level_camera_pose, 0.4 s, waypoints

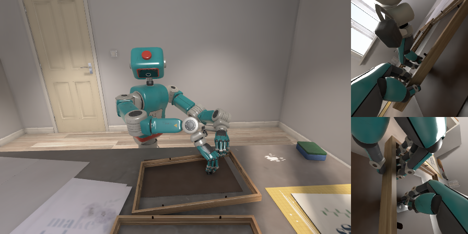R 111 370 523, 0 100 -1, 74 -1 -68, 0, tips 6 31 81, 14 30 81, 3 38 83, -8 29 81, -18 31 72. L 144 346 570, -8 93 -37, 20 38 90, 7, tips 11 -21 82, 13 -39 84, 2 -37 82, -8 -34 81, -18 -32 72. Camera 385, -1 32 95, 100 3 0
R528593381500600499574499432000t500500500i500500500m500500500r500500500l500500500 L536586392492593463520538590007t500500500i500500500m500500500r500500500l500500500

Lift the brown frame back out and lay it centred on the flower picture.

R522593380500600500549500413000t509523485i499492495m500490496 L536586392492593463520538590000t500475488i500518492m500505498r500505498
